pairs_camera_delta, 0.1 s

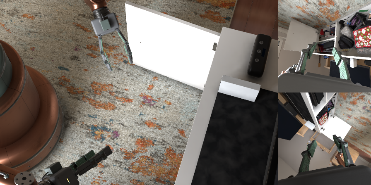R -123 183 1254, 61 -40 68, -64 26 72, 69. L -74 -115 1615, 35 93 9, 94 -35 2, 69. Camera 1829, -3 -47 -88

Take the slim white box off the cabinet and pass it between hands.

R: position x=+19 y=-20 z=+3 rotation rx=-21.7 ry=-1.7 rz=-22.3 grip=-4 | L: position x=+41 y=+3 z=+6 rotation rx=+23.7 ry=+18.7 rz=+8.5 grip=-3
